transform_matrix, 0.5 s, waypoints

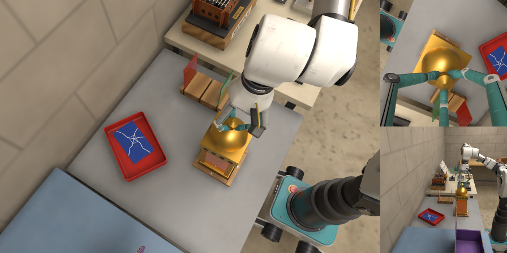R 443 96 286, 7 0 -100, 100 -4 7, 11, tips 0 -12 198, 11 6 198, -9 6 198. Base. Camera 409 376 872, 19 -35 -92, -88 -48 0
matrix: 0.041 0.996 0.074 0.443 0.999 -0.041 -0.003 0.096 0.000 0.074 -0.997 0.286; gripper: 0.011; thumb: 0.000 -0.012 0.198; index: 0.011 0.006 0.198; middle: -0.009 0.006 0.198
base: 0.000 0.000 0.000

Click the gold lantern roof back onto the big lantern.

matrix: 0.041 0.996 0.075 0.443 0.999 -0.041 -0.002 0.096 0.001 0.075 -0.997 0.272; gripper: 0.000; thumb: 0.000 0.000 0.194; index: -0.009 -0.005 0.189; middle: 0.010 -0.002 0.190
